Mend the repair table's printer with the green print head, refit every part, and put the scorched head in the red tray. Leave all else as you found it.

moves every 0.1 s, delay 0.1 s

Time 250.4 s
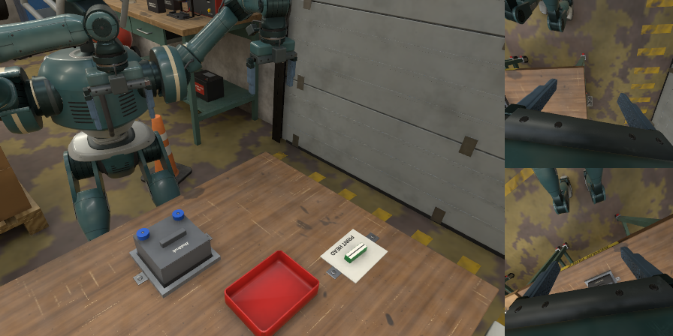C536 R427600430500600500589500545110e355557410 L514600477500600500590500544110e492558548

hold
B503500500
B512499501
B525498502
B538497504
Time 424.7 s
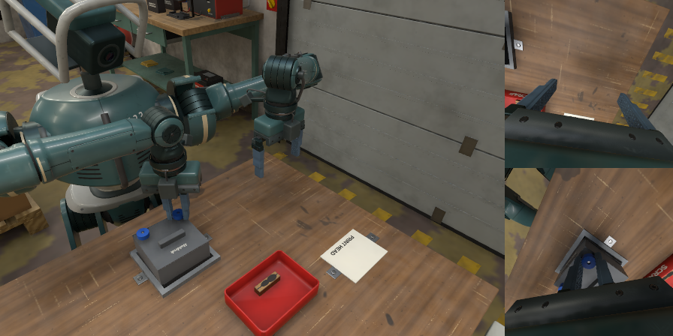C536 R461633384500600500600500490023e400574340 L515619412500600500573500569110e536589479

R500501500500561500500
R500501500500561500500e496481511
R500500500501561501500
R500500500501561501500
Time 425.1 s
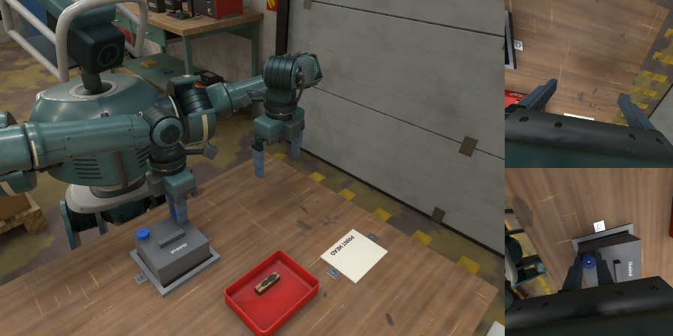C536 R461633384500600500546500411023e398564345 L515619412500600500573500569110e536589479

R500500500500561500500e497479515
R500500500500561500500
R500500500500561500500
R500500500500562500500e497479520
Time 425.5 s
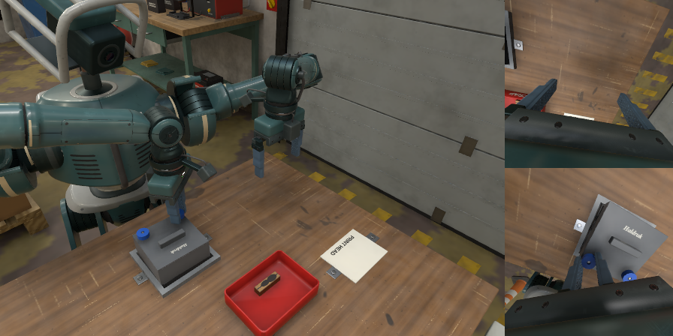C536 R461633384500600500460500408023e397556351 L515619412500600500573500569110e536589479

R500500500501561500500
R500500500501561500500
R500500500501561500500e499480526
R500500500500561501500
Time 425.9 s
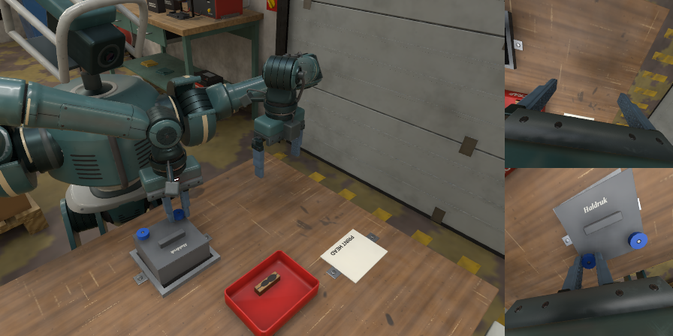C536 R461633384500600500404500473023e396547361 L515619412500600500573500569110e536589479

R499500500500561501500
R499500500500557501500
R500500500500536501500
R500500500500514500500
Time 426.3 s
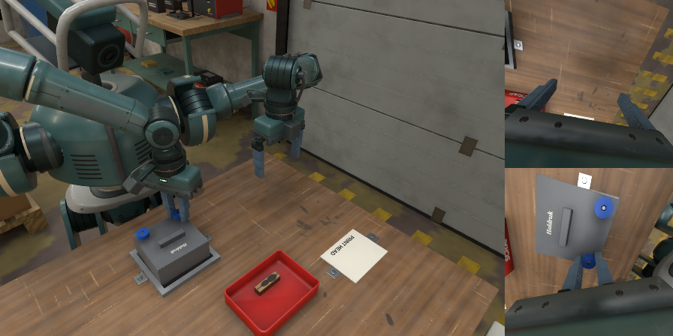C536 R461633384500600500415500553023e396541371 L515619412500600500573500569110e536589479

hold
hold
R500500500500475500510
R500500500500450500500
